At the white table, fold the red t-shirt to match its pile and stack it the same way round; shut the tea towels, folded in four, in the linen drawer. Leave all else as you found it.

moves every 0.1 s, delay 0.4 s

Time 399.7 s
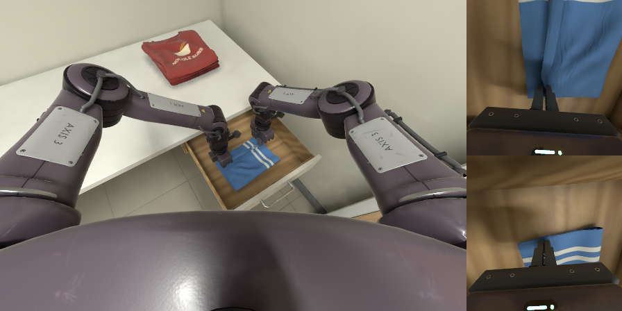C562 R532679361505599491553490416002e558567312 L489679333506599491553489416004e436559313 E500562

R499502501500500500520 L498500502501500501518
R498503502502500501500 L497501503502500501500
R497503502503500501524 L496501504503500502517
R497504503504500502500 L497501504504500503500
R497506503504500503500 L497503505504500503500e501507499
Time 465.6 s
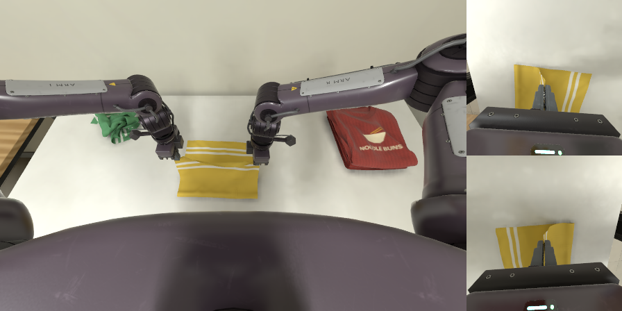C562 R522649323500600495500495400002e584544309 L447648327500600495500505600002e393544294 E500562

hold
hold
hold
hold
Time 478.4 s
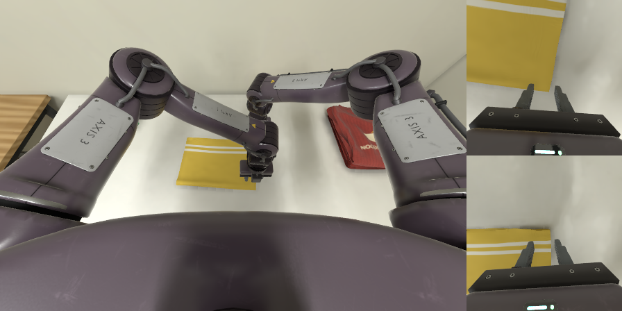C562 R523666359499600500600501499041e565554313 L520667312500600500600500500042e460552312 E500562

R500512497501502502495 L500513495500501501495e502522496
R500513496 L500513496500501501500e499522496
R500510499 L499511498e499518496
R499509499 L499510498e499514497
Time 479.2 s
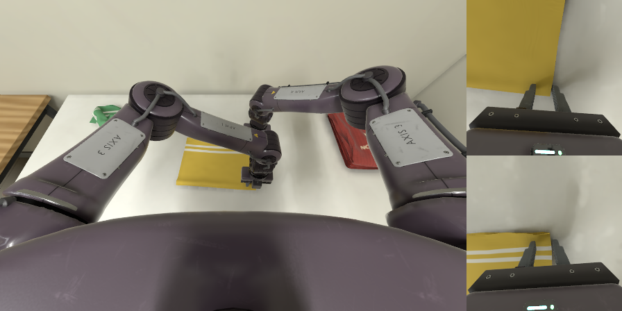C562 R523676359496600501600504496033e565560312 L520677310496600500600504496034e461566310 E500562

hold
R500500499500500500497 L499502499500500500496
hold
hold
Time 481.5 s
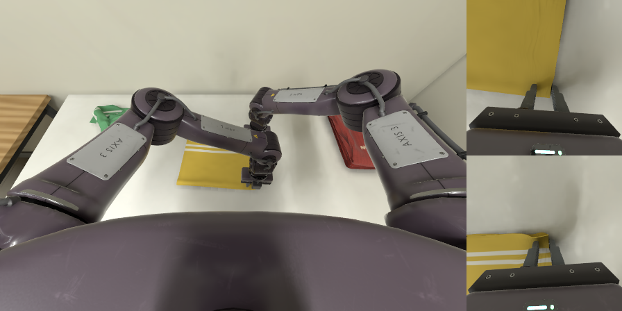C562 R523677359496600501600504496022e564562313 L520678310495600500600505496030e461569309 E500562

R498500499500500500493 L498502499500500499492
L497503499
R497500499500500500489 L498503499500500500496
L498503499
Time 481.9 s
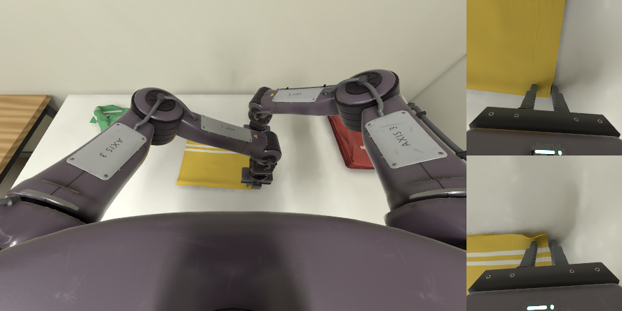C562 R523677359496600501600504496029e564562313 L520678310496600500600504496030e461569309 E500562

R498500499500500500496 L498503499500500499496
hold
R499500499500500500495 L498503499500499500496
R498500499 L497503499
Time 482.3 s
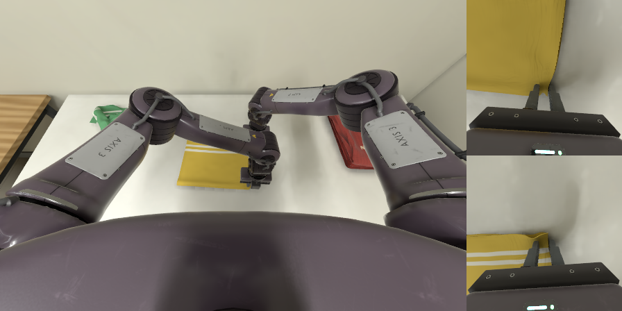C562 R523677359496600501600504496019e564562313 L520678310496600501600504496019e460569310 E500562

R498500500500500500496 L497503498500500500497
hold
R499501500500500500495 L497503498499500499497
hold
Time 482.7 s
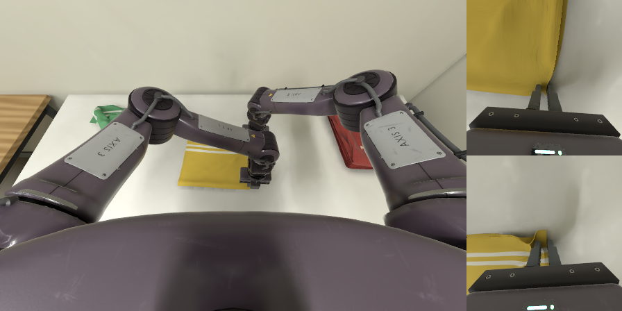C562 R522677359496600500600504496013e563562313 L519678310496600501600504496012e460569310 E500562

R498502499 L497504498
hold
R498502499 L496504498
R498502499
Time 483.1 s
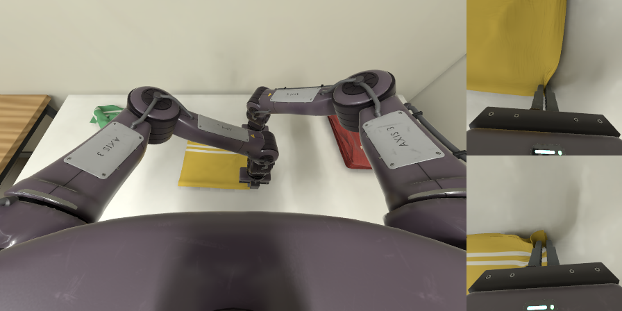C562 R521677359496600500600504496008e563562313 L518678311496600501600504496004e459569310 E500562

L496504498500500501500
hold
R499502499
hold
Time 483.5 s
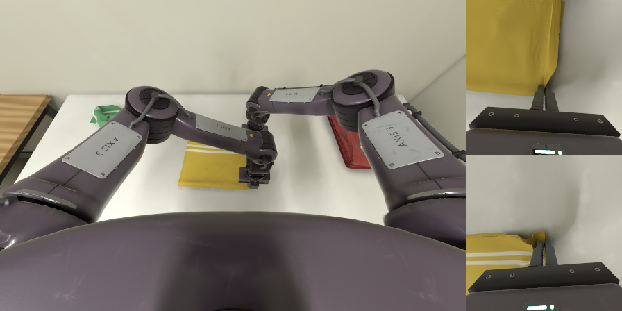C562 R521677359496600500600504496004e562562313 L518678311497600501600503496004e458569310 E500562

hold
R498499499500500499500 L495501499499500500500
R497495499 L494497499499500499500
R496489499500500498500 L495491498
R496484499500500498495 L495485498500500498500
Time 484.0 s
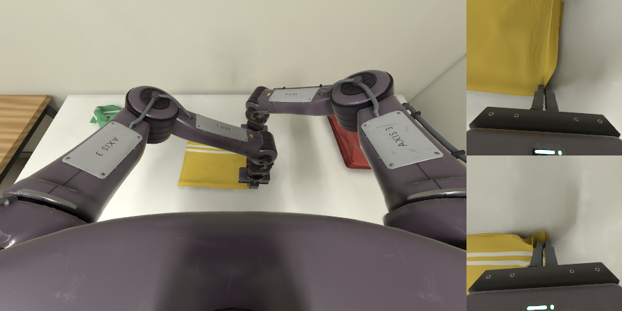C562 R520677359496600500600504496004e562562313 L518678311496600501600504496004e458569310 E500562

R493480499501500498500 L493480498
R491478498 L491477498500500498500
R490476499500500499500 L490477499
R491477499 L490478500
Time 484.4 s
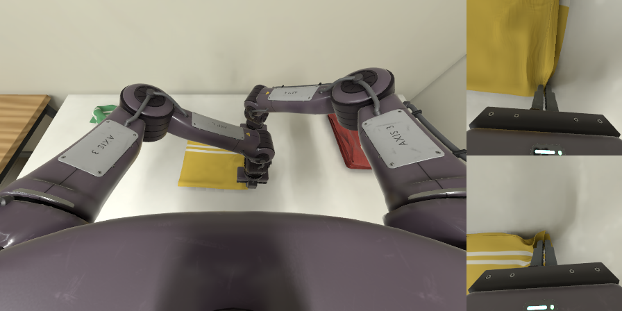C562 R520675358497600500600503496003e562560312 L517676310497600500600503496004e456567310 E500562

R491480499 L491481499
R493484499 L493484498
R495488498 L495488499
R496492498 L496492499
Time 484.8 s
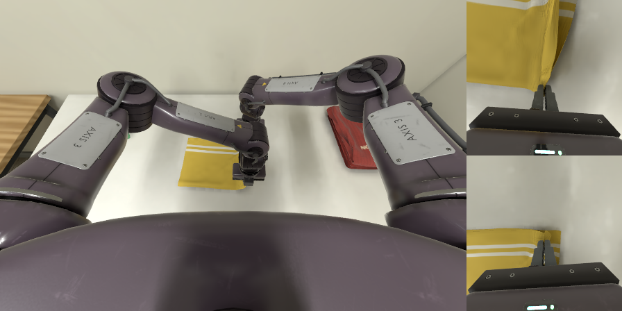C562 R516666359500600501600500496002e561555314 L513667310500600500600500496004e449562313 E500562

R498495499 L497496499
L499498499
hold
hold
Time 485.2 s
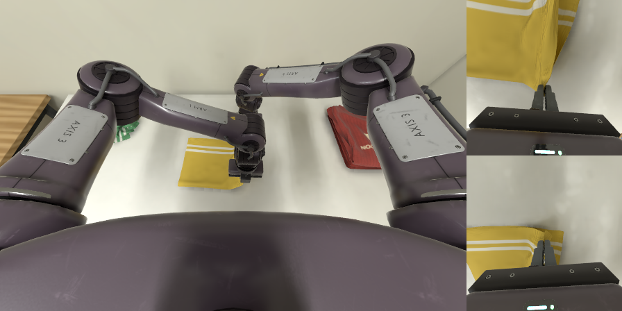C562 R513659359500600500600500496002e560551314 L510660310500600500600500496004e445558313 E500562

hold
hold
hold
L500500499
hold
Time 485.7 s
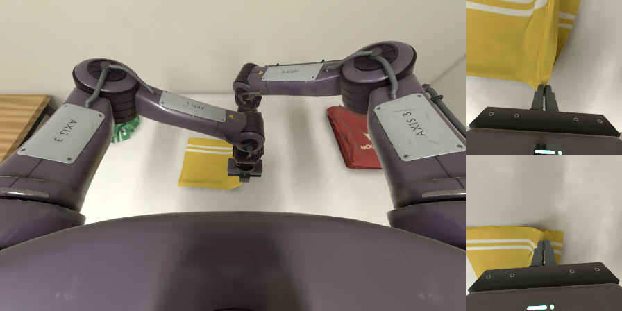C562 R512658359500600500600500496002e560550314 L509658310500600500600500496004e444557313 E500562

L500500498
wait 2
R501502497 L501502499
R502505495500500501500 L503505499
R503509494 L505509499
R504511493500500501500 L506512499
R506514490500500502500 L508516499
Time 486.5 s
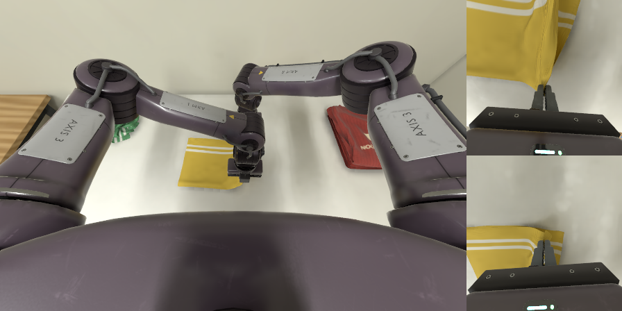C562 R513658359500600500600500496002e560551314 L510659310500600500600500496004e444557313 E500562

R507517489 L509518499
R507519490501500502500 L509519499
R506519490500500502500 L508519499
R505517493 L506517499
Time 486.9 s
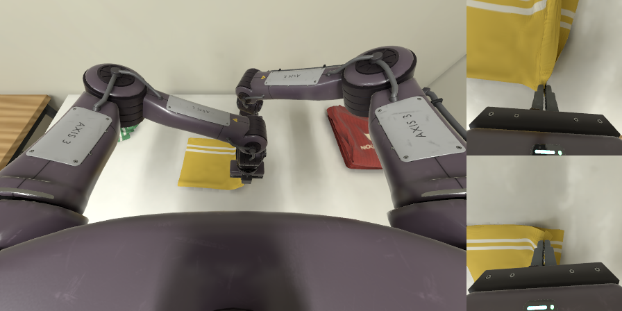C562 R514661357499600500600501496002e562553314 L512663310500600500600500496004e447560313 E500562

R503514497 L504513499
R502511498 L502510499
R501507498501500500500 L501507499
R500503499 L500504499
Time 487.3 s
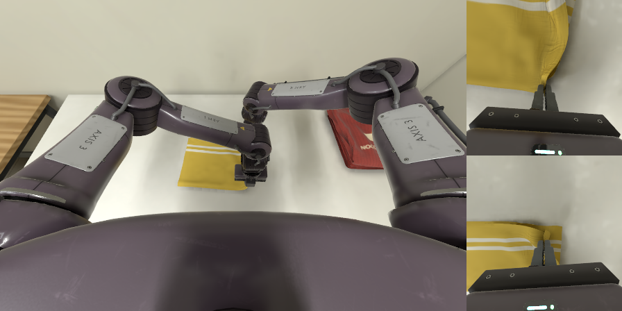C562 R517670352495600500600505496002e567557313 L516671310500600500600500496004e452565311 E500562

hold
hold
hold
R501499499500500500510
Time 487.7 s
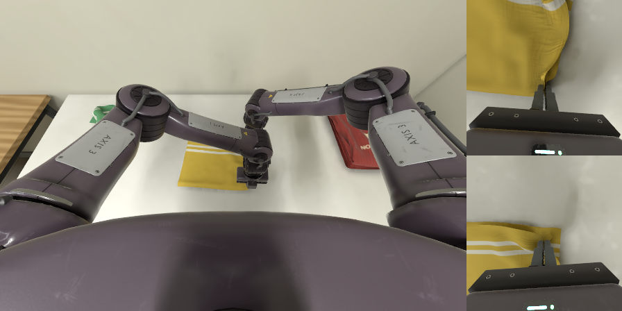C562 R518675352495600500600505496002e567560312 L517676310500600500600500496004e454568310 E500562

R504499499500500500518e498498501
R505499499
R505499498500500500528
R505500498
R505500499500500500529
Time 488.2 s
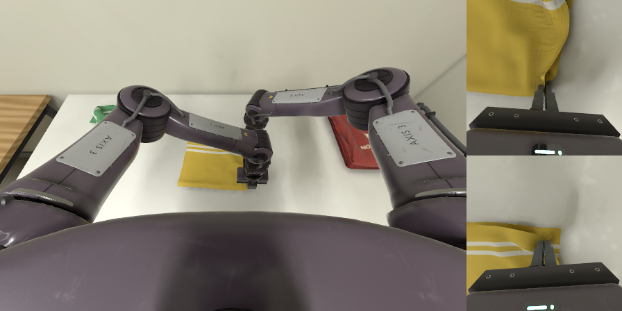C562 R519675352495600501600505496002e567560312 L517677310500600500600500496004e455569310 E500562

R505499499
R505499499
hold
hold
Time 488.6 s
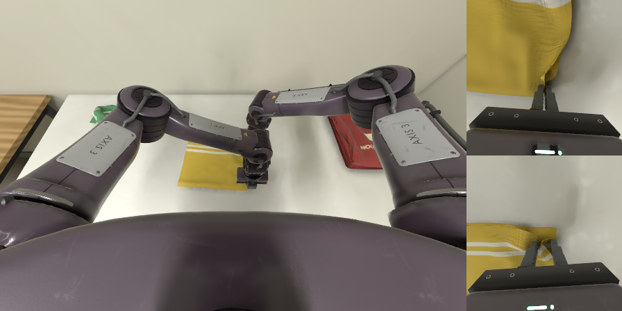C562 R521676352495600501600505496035e568559312 L517677310500600500600500496004e454569310 E500562

R499501499
R500504499
R500505498
R499503498
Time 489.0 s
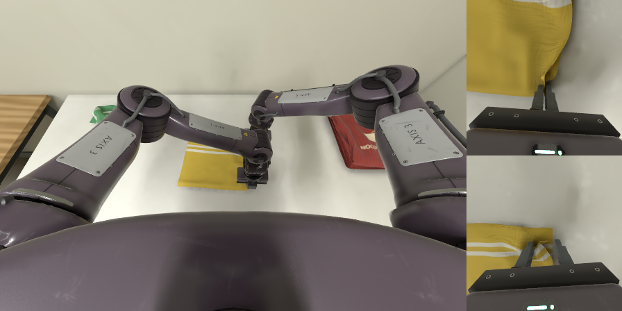C562 R523676352495600500600505496042e570559312 L517677310500600500600500496004e454569310 E500562

R499501499
hold
hold
R500497499
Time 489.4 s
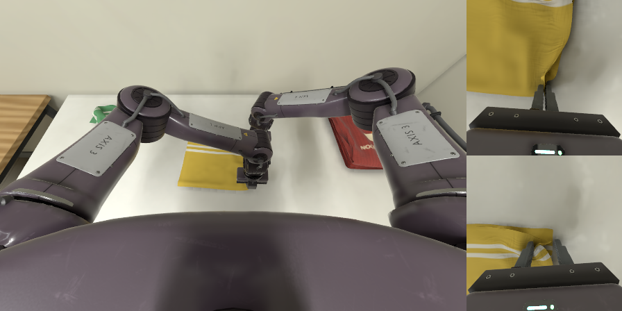C562 R523677352495600500600505496042e569560312 L517677310500600500600500496004e454569310 E500562

R499494499500500500490
R498495499
R497497498500500500480
R496499498
R496499499500500500470
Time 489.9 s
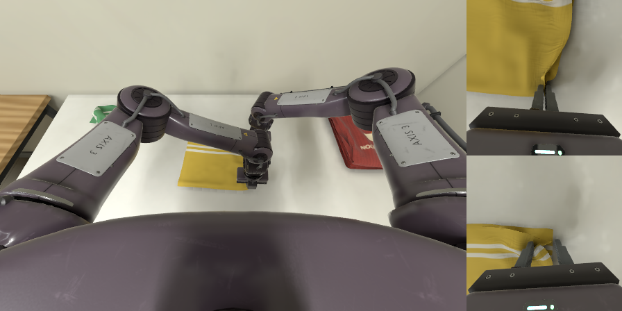C562 R523677352495600500600505496042e569560312 L517677310500600500600500496004e454569310 E500562

R496499499
R496499499500500500468
R496499499
R497499499500500500495
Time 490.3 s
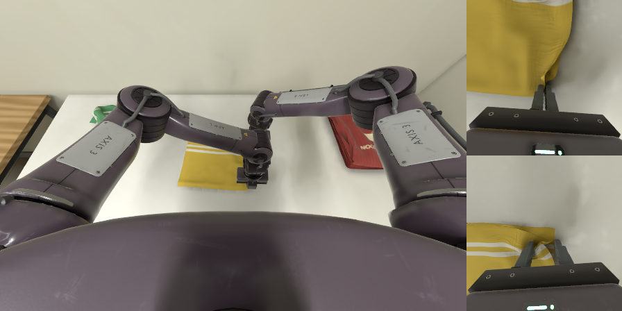C562 R522676352495600500600505496042e569560312 L517677310500600500600500496004e454569310 E500562

R497499499
hold
hold
hold
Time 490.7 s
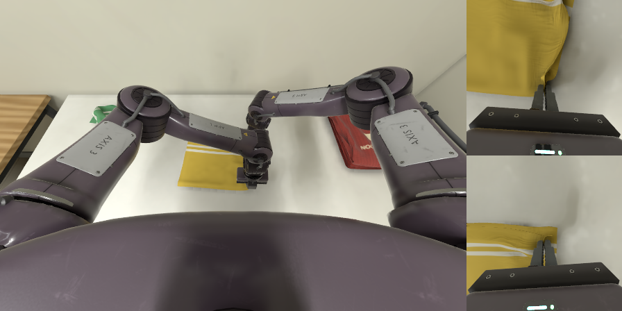C562 R520676352495600500600505496002e568560312 L517677310500600500600500496004e454569310 E500562

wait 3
R499497499
R498495500
R498494501
R498494501
R498496503
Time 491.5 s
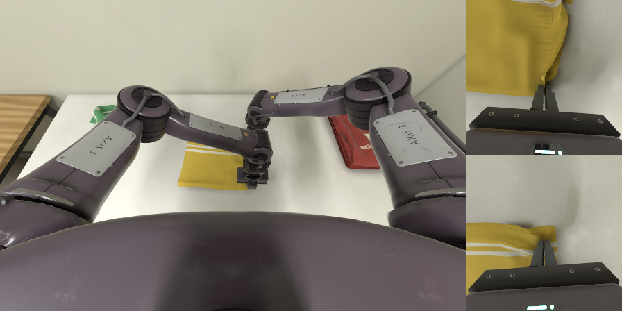C562 R520676352495600500600505496002e567560312 L517677310500600500600500496004e454569310 E500562

R498500504
R499503504
R499503502
R499501501
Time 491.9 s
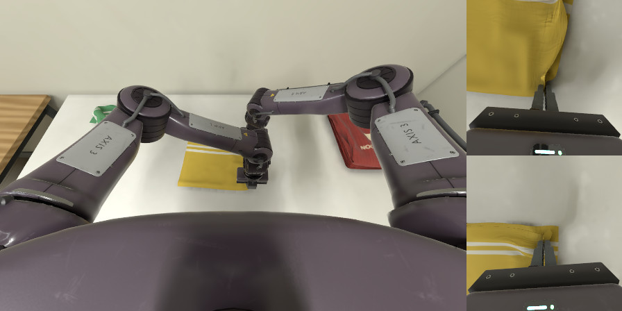C562 R519674353495600500600505496002e567559312 L517677310500600500600500496004e454569310 E500562

hold
hold
hold
hold
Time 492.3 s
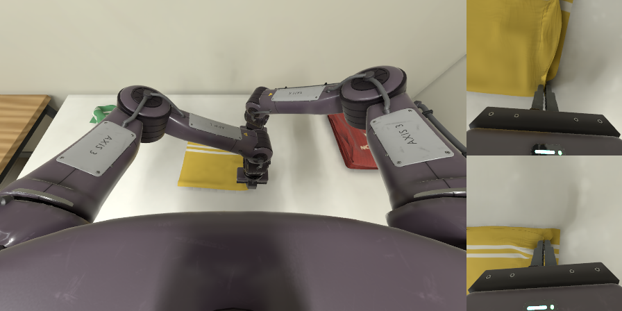C562 R519675355495600500600505496002e565560312 L517677310500600500600500496004e454569310 E500562

R500499500
R500499502
R499498503
R499498504
R499498504
R499499504
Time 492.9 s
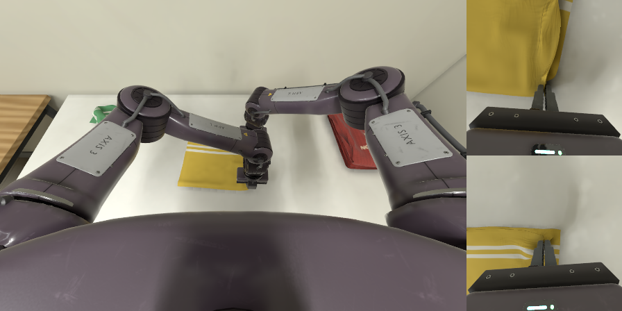C562 R519675355495600500600505496002e565560313 L517677310500600500600500496004e454569310 E500562

R499500503
R500501502
hold
hold
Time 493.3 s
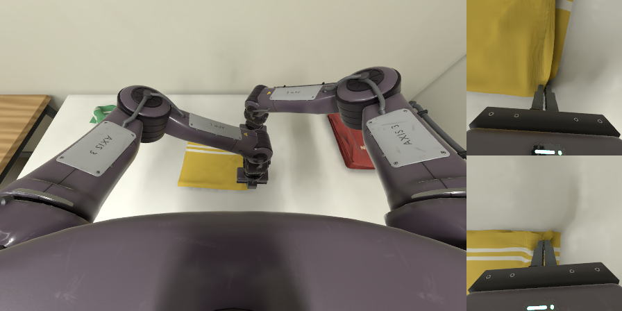C562 R518675357495600500600505496002e563560313 L517677310500600500600500496004e454569310 E500562

R499499499
hold
R500499499501500500508
R502499498
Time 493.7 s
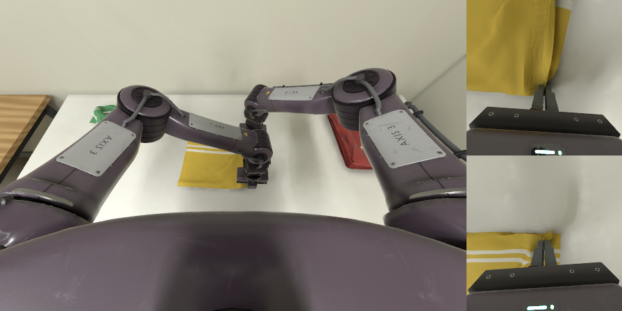C562 R518675358495600500600505496002e562561313 L517677310500600500600500496004e454569310 E500562

R504499498500500500518
R504499498
R504499499500500499528
R504499499
R504499498500500500518
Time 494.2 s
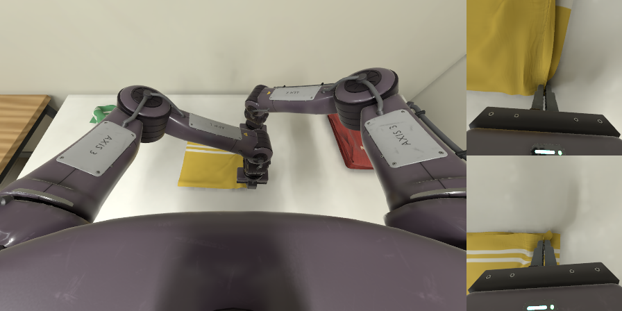C562 R519675358495600501600505496002e563561313 L517677310500600500600500496004e455569310 E500562

R505500498
R505500499
hold
hold
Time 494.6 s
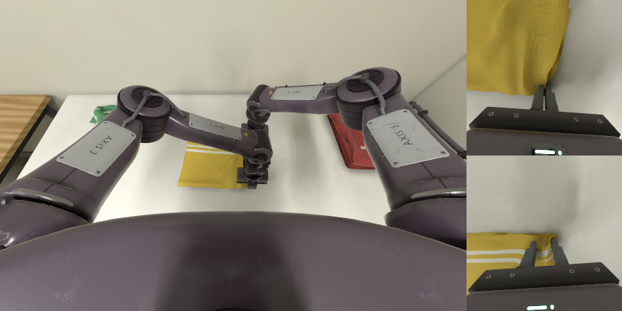C562 R521675358495600500600505496037e564561312 L517677310500600500600500496004e454569310 E500562

R499501498
R500504498
R500505499
R500504499
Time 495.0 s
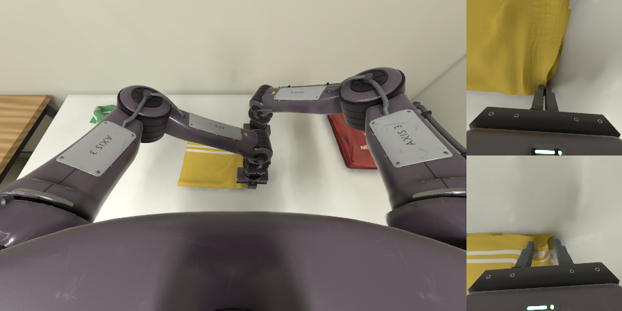C562 R523675358495600500600505496041e565561312 L517677310500600500600500496004e454569310 E500562

hold
hold
R499500499500500500496
hold
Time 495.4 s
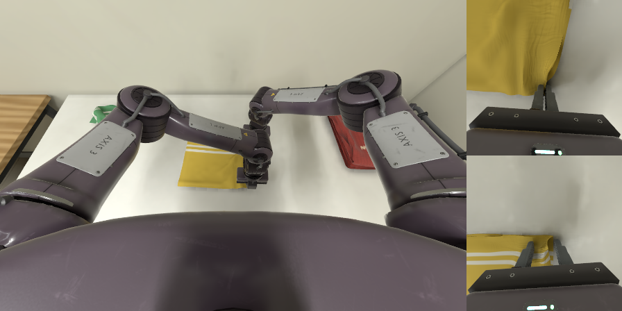C562 R523677358495600500600505496041e565562312 L517677310500600500600500496004e454569310 E500562

R499500498500500500493
hold
R499500498500500499496
R498500499
R498500499500500500496
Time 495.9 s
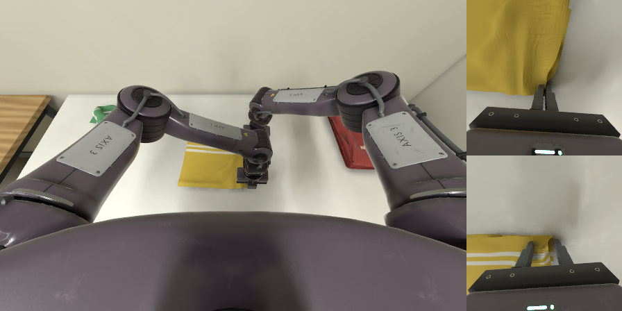C562 R523678358495600500600505496038e565562312 L517677310500600500600500496004e454569310 E500562

R498500498
R498500498500500500496
R497500498
R497500499500500500496
